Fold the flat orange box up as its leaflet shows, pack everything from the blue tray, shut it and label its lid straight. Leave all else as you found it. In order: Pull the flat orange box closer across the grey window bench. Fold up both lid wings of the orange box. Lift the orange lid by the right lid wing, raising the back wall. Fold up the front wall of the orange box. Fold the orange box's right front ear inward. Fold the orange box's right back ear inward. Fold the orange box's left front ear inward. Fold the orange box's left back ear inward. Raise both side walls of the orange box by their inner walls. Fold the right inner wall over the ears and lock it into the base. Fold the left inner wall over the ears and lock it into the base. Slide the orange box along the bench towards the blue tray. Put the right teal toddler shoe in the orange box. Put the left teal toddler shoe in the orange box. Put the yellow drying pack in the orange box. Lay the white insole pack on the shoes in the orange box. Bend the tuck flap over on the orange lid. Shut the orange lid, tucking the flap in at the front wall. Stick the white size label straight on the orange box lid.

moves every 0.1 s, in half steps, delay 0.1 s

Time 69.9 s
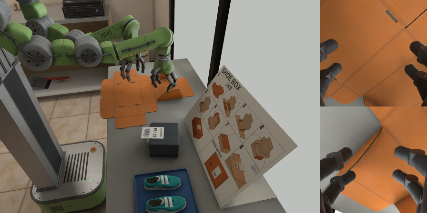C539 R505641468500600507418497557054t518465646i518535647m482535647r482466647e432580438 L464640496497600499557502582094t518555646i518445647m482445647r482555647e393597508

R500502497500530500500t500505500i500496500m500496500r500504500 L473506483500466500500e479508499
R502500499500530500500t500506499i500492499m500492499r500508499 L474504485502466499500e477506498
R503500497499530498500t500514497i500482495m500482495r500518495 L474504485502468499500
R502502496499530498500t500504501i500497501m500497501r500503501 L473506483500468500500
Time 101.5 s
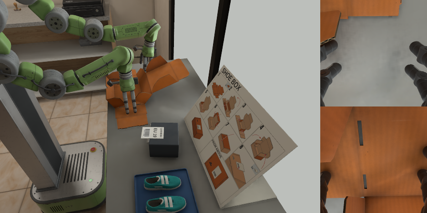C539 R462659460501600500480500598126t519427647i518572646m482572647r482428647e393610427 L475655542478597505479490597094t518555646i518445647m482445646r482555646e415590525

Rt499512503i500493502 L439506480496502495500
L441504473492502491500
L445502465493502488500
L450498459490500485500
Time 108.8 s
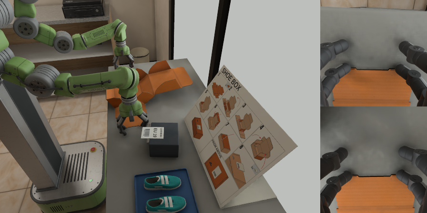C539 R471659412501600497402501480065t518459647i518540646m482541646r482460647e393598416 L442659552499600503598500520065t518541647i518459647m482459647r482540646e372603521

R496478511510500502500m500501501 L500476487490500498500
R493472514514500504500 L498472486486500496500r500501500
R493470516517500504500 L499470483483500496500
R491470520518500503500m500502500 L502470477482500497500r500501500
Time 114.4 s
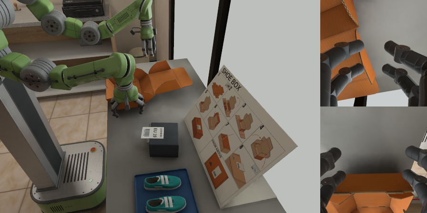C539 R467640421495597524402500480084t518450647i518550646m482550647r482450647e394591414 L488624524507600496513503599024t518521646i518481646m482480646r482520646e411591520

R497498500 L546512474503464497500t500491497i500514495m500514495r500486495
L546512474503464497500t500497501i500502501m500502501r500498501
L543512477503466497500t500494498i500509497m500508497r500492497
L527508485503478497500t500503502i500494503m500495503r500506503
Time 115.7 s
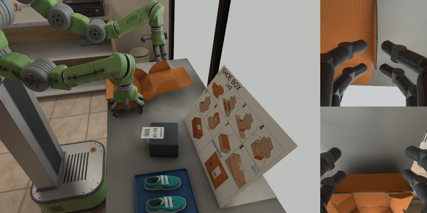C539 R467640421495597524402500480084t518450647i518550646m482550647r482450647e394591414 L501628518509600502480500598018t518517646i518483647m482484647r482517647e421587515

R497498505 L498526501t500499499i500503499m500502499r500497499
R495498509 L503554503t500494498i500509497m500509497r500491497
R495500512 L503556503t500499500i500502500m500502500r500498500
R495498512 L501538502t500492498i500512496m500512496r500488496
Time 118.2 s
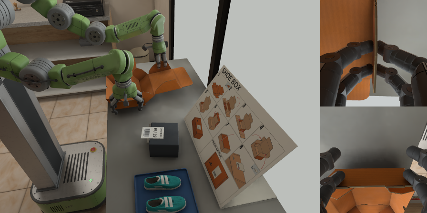C539 R465638426496597524402501480086t518449647i518551646m482551647r482449647e392591415 L502639518509600502480500598000t518507645i518494646m482494646r482507646e420590515

R477466553496500495500
R476472546496500493500t500496500i500504500m500504500r500495500
R475480542497500490500t500498500i500502500m500502500r500497500
R472488539495500488500t500496500i500505500m500505499r500494499
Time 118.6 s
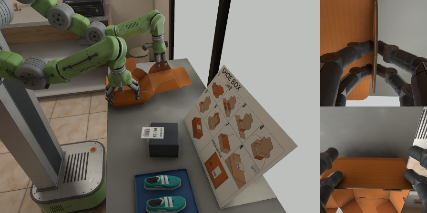C539 R461632437501598521402505480093t518445647i518554646m482554647r482445647e387591417 L502639518509600502480500598000t518507645i518495646m482494646r482506646e420590515

R473494536495500488500t500499500i500502500m500502499r500497499
R473496533495500488500t500495500i500506500m500506500r500493499
R474498532494502487500t500499500i500501500m500502500r500498500
R475504526493502485500t500494500i500506500m500506500r500493500
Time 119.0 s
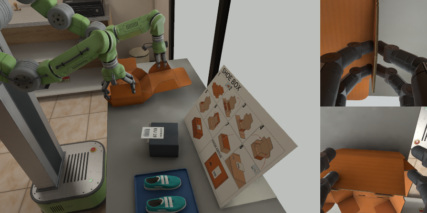C539 R456631444510598516403513480101t518442647i518559647m482558646r482438646e379594418 L502639518509600502480500598000t518507645i518495646m482494646r482506646e420590515

R474508522493502485500t500498500i500501500m500501500r500498501
R474510519493502485500t500493500i500506500m500506500r500494500
R474510516492502484500t500498500i500502500m500502500r500500501
R474510516493502482500t500494500i500506500m500506500r500496500
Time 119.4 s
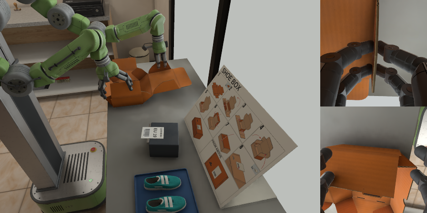C539 R451632448522597510405524481110t518436647i518563647m482563647r482432646e370597416 L502639518509600502480500598000t518507646i518495646m482494646r482506646e420590515

R476512515493502480500t500499500i500502500m500502500r500500501
R479518512499504474500t500496500i500505500m500505500r500498501
R482524510504504468500t500499500i500502500m500502500r500501501
R484526508506504466500t500497500i500504500m500503500r500500501e446532451 Li500532478r500466477e503496500
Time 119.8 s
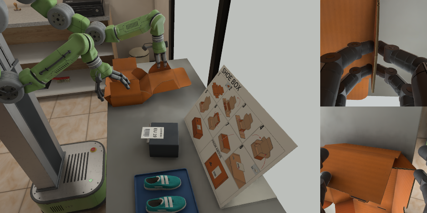C539 R447636451539592507410539483119t518432647i518568647m482568647r482427646e361601410 L502639518509600502480500598000t518508646i518495646m482494646r482506646e420590515

R484524508507502468500t500498500i500502500m500502500e453530450 Le503494500
R491518505505502478500r500501501
Rm500492504r500503501
Rm500488505
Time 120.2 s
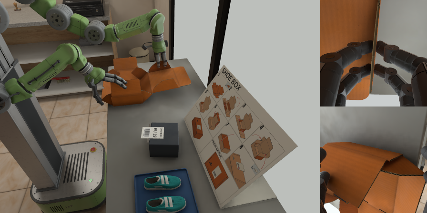C539 R444639452554584510418555486124t518430647i518570647m482580642r482427646e352606401 L502638518510600502480499598000t518507645i518495646m482493646r482506646e420589515

Rm500485506r500504501
R504502505m500483507r500504501
Rm500481507
R503500503500502500500m500480507r500504500
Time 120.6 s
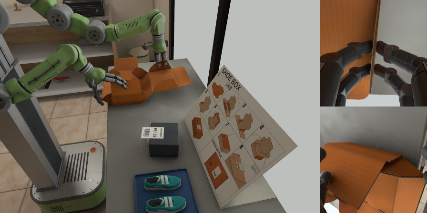C539 R445639452554584510418555486124t518430647i518570647m482578643r482429647e352606401 L502638518509600502480499598000t518507645i518495646m482493646r482506646e420589515

R501492502499500511500m500480507
R500486503497500521500t500499500i500501500r500502500
R496484508495498525500
R493484516495496525500t500497500i500503500m500498502r500497501
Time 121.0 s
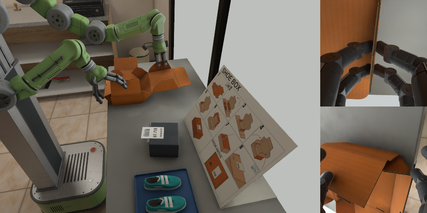C539 R444637452544589509412545484125t518429647i518571646m482561650r482431646e355605404 L502639518509600502480500598000t518507645i518495646m482493646r482505646e420589515

R489486522495494522500m500503500r500497501 Lt501476485r500468478
R489490522497494518500m500509498r500497501
R493494514m500511496r500498500
Rm500510496
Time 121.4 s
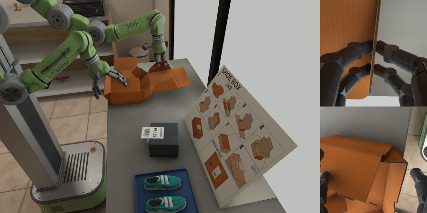C539 R442635456531595507407532479126t518427647i518574646m482565650r482427647e363603410 L502639518509600502480500598000t518507645i518495646m482493646r482505646e420589515

hold
R500500500498500501500
hold
hold
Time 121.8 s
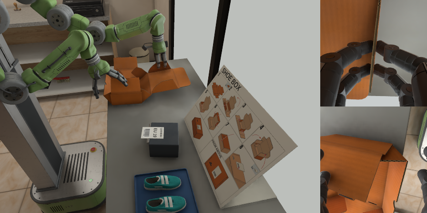C539 R443635457530595507407531479126t518427647i518574646m482573646r482427647e364603411 L502639518509600502480500598000t518507645i518495646m482493646r482505646e420589515

R498508501502502490500
R497514503505504481500i500499500r500500499
R497516503505502475500r500501499
R501516502505502472500t500502500i500498500m500499500r500503500 Lm500536475
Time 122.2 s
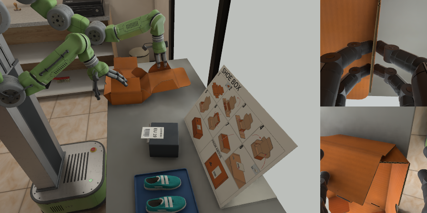C539 R443637457539592508410540482126t518427647i518573647m482573646r482426646e361604408 L502639518509600502480500598000t518507645i518495646m482493646r482505646e420589515

R501516502507502474500t500504501i500495502m500494502r500505502
R501516502505500475500t500510503i500486504m500485504r500513505 L496498498
R501508502503496485500t500518504i500473505m500472505r500527506 L487490497501498492500
R501502502502494493500t500519503i500472504m500471504r500529505 L479480497502498483500
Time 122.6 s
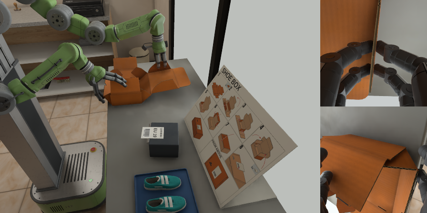C539 R444640457555583511419556484114t518434649i518564649m482564649r482433649e354607401 L501639518509600502480500598000t518507645i518495646m482493646r482505646e420590515

R501498502500494497500t500522502i500467501m500465501r500537502 L475474495503500479500
R501498502499494498500t500514501i500478500m500475500r500526501 L475474495505500481500
R503498500500494500500t500505499i500490497m500486497r500514497 L472476495503498482500
R503498500500494500500t500503497i500495495m500488494r500511494 L472478495503498482500
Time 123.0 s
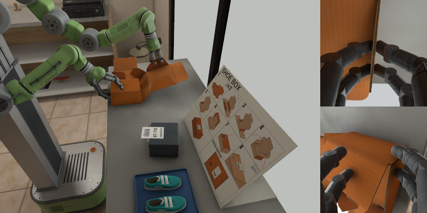C539 R444639458556582514421558480057t518457652i518530652m482537652r482462653e353607400 L497634517524597505481500598000t518507645i518495646m482493646r482505646e411598514

R504498502500492500500t500497497i500506496m500498496r500501495 L471480493503498482500
R504500505500490500500t500503497i500507497m500499497r500500496 L471480493503500482500
R503500503500490500500t500497497i500516499m500510498r500490498 L470482492503500482500
R503500503500490500500t500500498i500511499m500507499r500492499 L468484493503500482500
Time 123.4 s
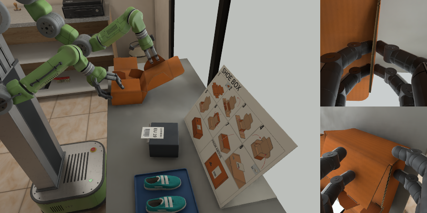C539 R446639458555582518422558476059t518458648i518533647m482537648r482464647e352607401 L492629516538592508480500598000t518507645i518495646m482493646r482505646e401605513

R503500503500490500500t500493499i500513500m500512499r500486499 L468484493503500482500
R503500503498492501500t500499500i500504500m500505499r500493500 L468486493503500482500
R503502503498492501500t500494500i500507500m500510499r500490500 L468488493503500482500
R502504506498490504500t500498500i500503500m500505500r500494500 L468488493503498482500
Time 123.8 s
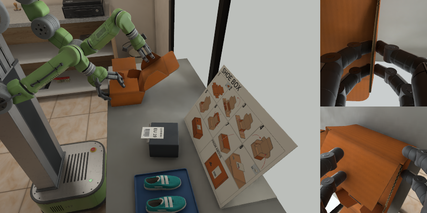C539 R446639459553582521424557471076t518454646i518546647m482548646r482451646e352607402 L486626515551585510480500598000t518507645i518495646m482493646r482506646e389611512

R504504507498490504500t500495500i500506500m500506500r500493500 L467492491503500482500
R504504507498490504500t500499500i500501500m500501500r500499500 L465494490503500482500
R502504506498490504500m500498501r500502501 L464494491503500482500
R502502506498490504500m500495501r500504501 L468492493503500485500
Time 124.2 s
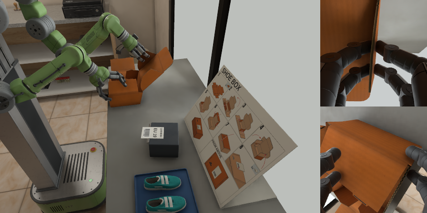C539 R447640460550583524424555465084t518450647i518550647m482556646r482444646e353607404 L479624514563577513480500598000t518507645i518495646m482493646r482506646e377616511

R501502504m500494501r500505501 L479496494502500490500
Rm500493501r500506501
Rm500492501r500507500
Rm500491501r500508500 Lt500476485i500533476r500468479
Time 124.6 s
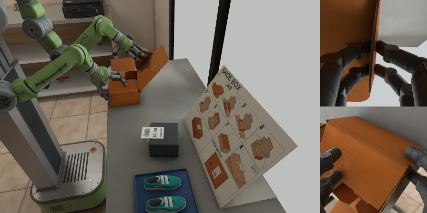C539 R447640461547584525425554462083t518451646i518550647m482555646r482445647e354608405 L476623513568572514480500598000t518507645i518495646m482493646r482506646e369619512

R501500502499500498500m500490501r500508500
Rm500489501
Rm500488501r500506501
Rm500488501
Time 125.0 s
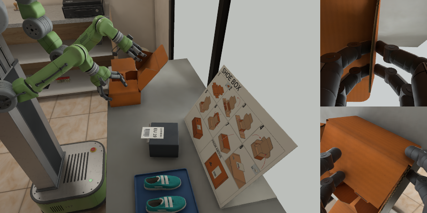C539 R447640461547584525425553461083t518450647i518549647m482554646r482450646e355608405 L476623513568572514480500598000t518507645i518495646m482493646r482506646e369619512

Rm500488500r500505500
Rm500488500r500505500
R500498500500500500500i500499500m500494500
R497500500500496500500t500502500i500497500
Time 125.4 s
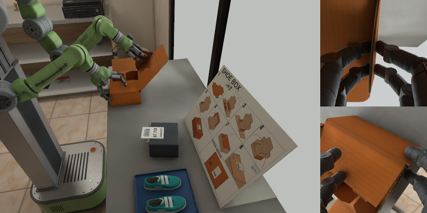C539 R447640461547584525425554461083t518450647i518549647m482550646r482452647e355608405 L476623513568572514480500598000t518507645i518495646m482493646r482506646e369619512

R494502499500490500500t500506500i500490500m500490500r500510500
R493502501498484501500
R493502501498484501500t500505500i500491500m500489500r500510500
R493502501498484501500t500505500i500493500m500490500r500509500
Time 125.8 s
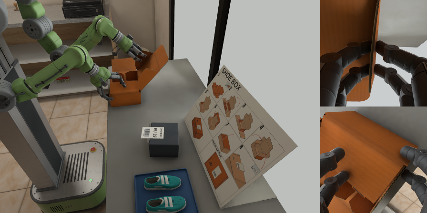C539 R446641461544585528428553455071t518456647i518543647m482546646r482457647e354607406 L476623513568572514480500598000t518507645i518495646m482493646r482506646e369619512

R492504499498484504500t500505500i500492500m500490500r500509500
R496506501494484508500t500506500i500491499m500490499r500510499
R499510506489484515500t500498500i500503500m500501500r500497500
R504512507483484520500t500497500
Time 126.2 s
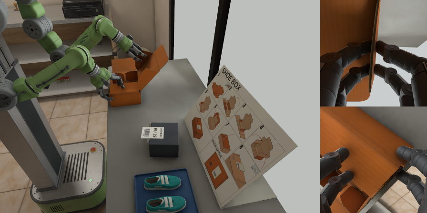C539 R445642461537588530432548445060t518462647i518538647m482539646r482463646e354607407 L476623513568572514480500598000t518507645i518495646m482493646r482506646e369619512

R506516510478482524500t500499500i500503500m500502500r500495500
R506520510478484524500t500499500i500503500m500502500r500496500
R502520509480484519500t500501500i500499500r500500501
R498522504485486513500t500505500i500492500m500492500r500508500
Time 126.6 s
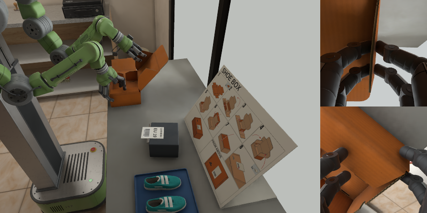C539 R446646463520596521433529431067t519459646i518542647m482542646r482458647e367606414 L476623513568572514480500598000t518507645i518495646m482493646r482506646e369619512

R494522499491488505500t500514498i500480497m500480497r500520497 L497498500
R492522496494490502500t500520497i500472494m500471495r500528494
R493522498497490500500t500518496r500522494
R496520498499490496500t500520495i500474493m500475494r500521494 Li500534476r500469480
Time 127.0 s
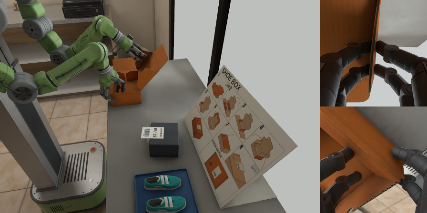C539 R445650462514598515439521424040t519471645i518527644m482527644r482479643e371605416 L476623513568572514480500598000t518507645i518495646m482493646r482506645e369619512

R496518498501492494500t500514497i500483496m500485496r500511497
R496518498502492493500t500502500i500496500m500497500r500499501
R496520498501492492500t500497501i500503502m500504502r500492503
R496524498501494492500t500496501i500504502m500505502
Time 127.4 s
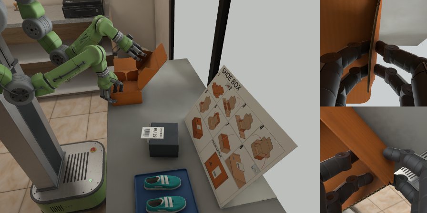C539 R444652461517597516445523419026t518478644i518520643m482518642r482490641e368606414 L476623513568571515479499598000t518507645i518495646m482493646r482506645e369619512

R495520497502494493500t500499501i500501501m500503501r500497501
R495512494502496493500t500496502i500504503m500505503r500492505
R495508494499496496500t500502501i500496501m500497501r500500503
R496504495497496497500t500512497i500483496m500484496r500513497
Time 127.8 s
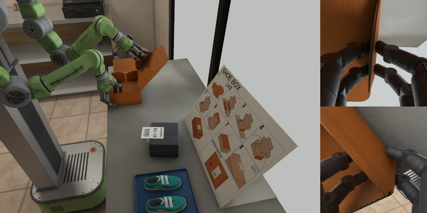C539 R443655461521596517450526417038t518472646i518526646m482524645r482482645e364607412 L476623513568572514480500598000t518507645i518494646m482493646r482506645e369619512

R496502495497498497500t500523492i500469487m500470487r500528486
R496500498497498497500t500526489i500465483m500468484r500530483
R497498500495498497500i500470485m500472486r500521488
R496498498495498497500t500521491i500470485
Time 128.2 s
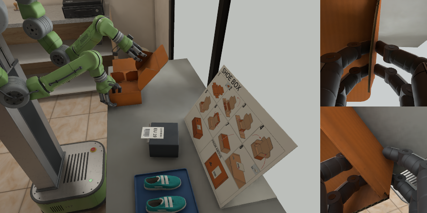C539 R443656460522596515453524415023t518480644i518519644m482516644r482492642e363607411 L476623513568572514480500598000t518507645i518494646m482493646r482506645e369619512

R497498497496496495500t500518492r500522488
R497498497
R497498497496496495500i500470484r500522487
R497500497496496495500
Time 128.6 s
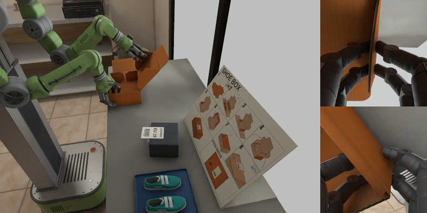C539 R442656459523597512454522414021t518481644i518518644m482515644r482492642e363607411 L476623513567573514480500598000t518507645i518494646m482493646r482506645e369619512

R495500497496496495500r500523487
R495500497495494494500r500522488
R495500497493494495500m500475487
R495502497493494495500
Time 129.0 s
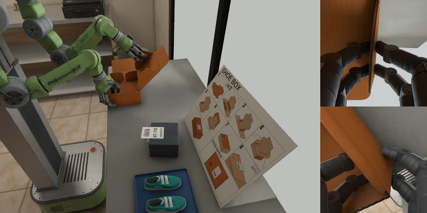C539 R442656459524597510456520412020t518482644i518518644m482514644r482490642e363607411 L476623513567573514480500598000t518507645i518494646m482493646r482506646e369619512

R496502495493494495500m500476488 Lt500477486i500535475m500536474r500469481
R496502495
R495502497496496495500
R496502498
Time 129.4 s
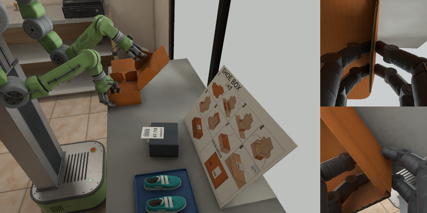C539 R442656458524597509457519412019t518482644i518518644m482514644r482490642e363607411 L476623513567573514480500598000t518507645i518494646m482493646r482506646e369618512

hold
Rt501516493
R496502498502496496500i500470483
R497500497506496498500m500477489
R497500497509496498500
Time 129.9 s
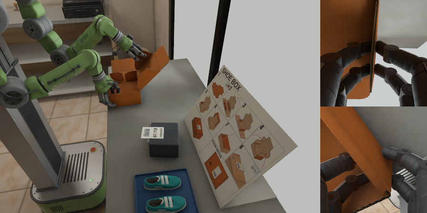C539 R442656458524596510457520412019t518482644i518518644m482514644r482490642e363607410 L476623513567573514480500598000t518507645i518495646m482493646r482506646e370618512

R497500497510496497500
R496498498510496497500
R496498498512498498500
R497498500509498498500
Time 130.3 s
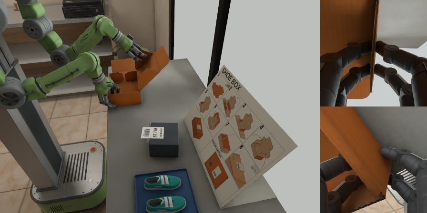C539 R442656458524596517457526413019t518482644i518517644m482513644r482489643e360607410 L476623513567573514480500598000t518507645i518495646m482493646r482506646e370618512

Ri500472485m500479489r500528483
hold
hold
Rr500527484 L492498499502500490500
L487496497503500482500
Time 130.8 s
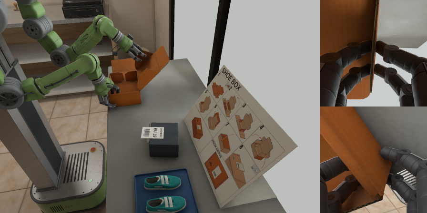C539 R442656458523595520457528414019t518481644i518516643m482513644r482489643e359607410 L476623513567573514480500598000t518507645i518495646m482493646r482506646e369618512

L483496496504500476500
L485496497503500479500t500482490i500527483m500529482r500475486
L489496499501500486500t500494497i500510495m500511495r500491496
Rm500480490 Lt500501500i500499500m500499500r500501500
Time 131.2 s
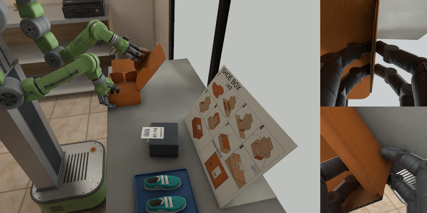C539 R442656458523595520457528414019t518481644i518516643m482513644r482488643e359607410 L473622512576563516480500598000t518507645i518495646m482493646r482506646e360620513

Rr500528483 Lt500501500
Lt500501500i500499500m500499500r500501500
L499498498502500499500t500502500i500498500m500499500r500501500
L496496498t500506500i500493500m500494499r500507499
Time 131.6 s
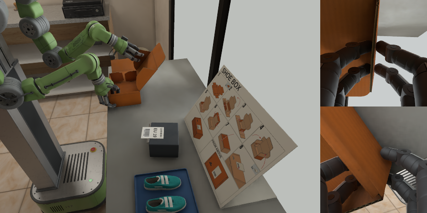C539 R442656458523595520457528414019t518481644i518516643m482513644r482489643e359607410 L473622512577561516480500598001t518509645i518492646m482491647r482508647e358621513

L478482495t500514500i500486500m500487499r500515499
L457466492t500516501i500484501m500485500r500517500
L446460488t500510501r500511501
L447462487498500504500t500502501i500496501m500496501r500503501
